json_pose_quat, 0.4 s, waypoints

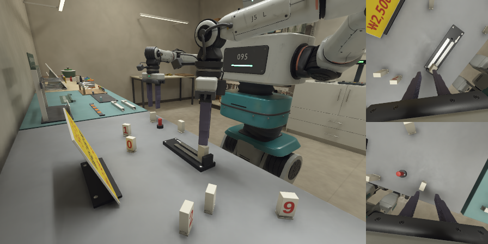R 354 -376 84, 0 0 -100, 26 -97 0, 51. L 429 132 106, 1 0 -100, -71 -71 0, 38. Base. Camera 729 479 303, -52 -79 -32, -84 54 2
{"right": {"position": [0.354, -0.376, 0.084], "rotation": [0.001, -0.992, -0.129, -0.001], "gripper": 0.051}, "left": {"position": [0.429, 0.132, 0.106], "rotation": [0.000, -0.924, 0.382, -0.003], "gripper": 0.038}, "base": [0.000, 0.000, 0.000]}

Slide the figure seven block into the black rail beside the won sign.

{"left": {"position": [0.458, 0.161, 0.098], "rotation": [-0.001, -0.996, 0.089, -0.001], "gripper": 0.042}}
